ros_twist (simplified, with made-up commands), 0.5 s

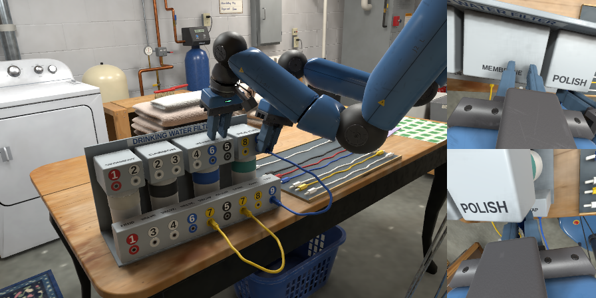R 518 193 171, 18 31 -93, -26 -90 -35, 14. L 594 291 226, 35 -10 -93, -28 -96 0, 22. Base. Camera -10 909 485, 65 -68 -33, -74 -67 -5

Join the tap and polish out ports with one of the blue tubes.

right_twist: {linear: {x: 0.009, y: -0.002, z: 0.000}, angular: {x: -0.01, y: -0.01, z: -0.01}}
right_gripper: {position: 0.000}
left_twist: {linear: {x: 0.000, y: 0.000, z: 0.000}, angular: {x: 0.00, y: 0.00, z: 0.00}}
left_gripper: {position: 0.022}
cmd_vel: {linear: {x: -0.001, y: 0.000}, angular: {z: 0.001}}
